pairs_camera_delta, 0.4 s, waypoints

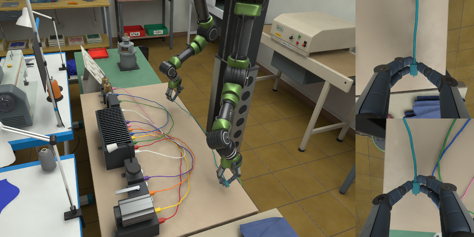R -31 -129 1745, -11 80 59, -75 32 -57, 8, tips 0 -11 145, 12 12 146, -12 15 147. L 217 275 1203, -7 85 52, 100 2 9, 7, tips 0 12 144, 12 -11 147, -12 -14 147. Base. Camera 1768, 4 -82 -58

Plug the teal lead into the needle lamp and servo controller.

R: position x=-85 y=+25 z=-83 rotation rx=-1.2 ry=-24.3 rz=-16.5 grip=-8 thumb thumb_x=+0 thumb_y=+20 thumb_z=-10 index index_x=+0 index_y=-16 index_z=-7 middle middle_x=+0 middle_y=-19 middle_z=-8 | L: position x=-132 y=-45 z=+25 rotation rx=+0.5 ry=+23.9 rz=+19.5 grip=-7 thumb thumb_x=+0 thumb_y=-19 thumb_z=-10 index index_x=+0 index_y=+16 index_z=-7 middle middle_x=+0 middle_y=+17 middle_z=-7 | base forward=+0 left=+0 turn_left=+0.0
